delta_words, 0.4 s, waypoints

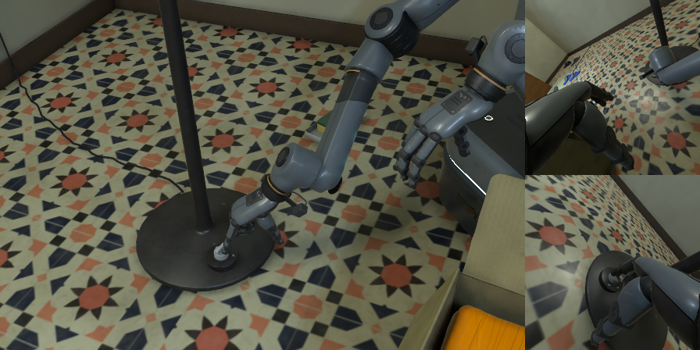R -78 955 925, 1 100 2, -100 1 -7, 71, tips 17 -13 122, 29 105 124, 6 44 75, -13 40 67. L 250 652 807, 0 100 0, 94 0 35, 96, tips 17 13 122, 29 -106 123, 6 -107 125, -18 -107 121. Camera 1026, -4 64 77, 100 6 0

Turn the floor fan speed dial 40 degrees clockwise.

R right 1 up 2 away 17 tipaway 3 ccw 16 tipleft 1 open 1t501500500i500501499m500500500r500500500 L right 0
